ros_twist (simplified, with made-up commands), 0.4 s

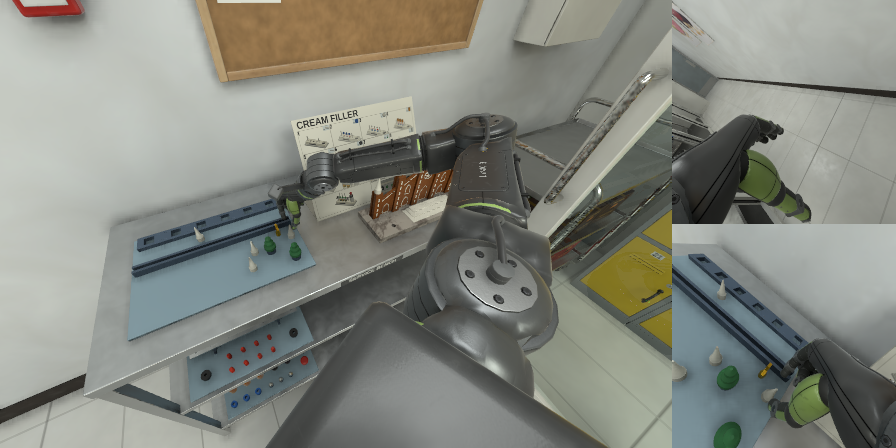R 473 -373 75, 3 15 -99, 98 -20 0, 20, tips 15 22 124, 15 72 125, 7 43 74, -10 40 66, -21 39 60. L 269 483 256, 1 0 -100, -85 -53 -1, 96, tips 15 12 123, 21 -106 124, 4 -106 125, -13 -107 122, -28 -104 102. Base. Head -52 46. Camera 69 -64 565, 43 -55 -72, -79 -61 0

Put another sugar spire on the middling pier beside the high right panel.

right_twist: {linear: {x: 0.003, y: -0.003, z: -0.104}, angular: {x: 0.02, y: 0.01, z: -0.02}}
right_gripper: {position: 0.020}
right_thumb: {thumb_x: 0.000, thumb_y: 0.000, thumb_z: 0.000}
right_index: {index_x: 0.000, index_y: 0.000, index_z: 0.000}
right_middle: {middle_x: 0.000, middle_y: 0.000, middle_z: 0.000}
right_ring: {ring_x: 0.000, ring_y: 0.000, ring_z: 0.000}
right_little: {little_x: 0.000, little_y: 0.000, little_z: 0.000}
left_twist: {linear: {x: 0.000, y: 0.000, z: 0.000}, angular: {x: 0.00, y: 0.00, z: 0.00}}
left_gripper: {position: 0.096}
left_thumb: {thumb_x: 0.000, thumb_y: 0.000, thumb_z: 0.000}
left_index: {index_x: 0.000, index_y: 0.000, index_z: 0.000}
left_middle: {middle_x: 0.000, middle_y: 0.000, middle_z: 0.000}
left_ring: {ring_x: 0.000, ring_y: 0.000, ring_z: 0.000}
left_little: {little_x: 0.000, little_y: 0.000, little_z: 0.000}
cmd_vel: {linear: {x: 0.000, y: 0.000}, angular: {z: 0.000}}
head: {pan: 0.00, tilt: 0.00}
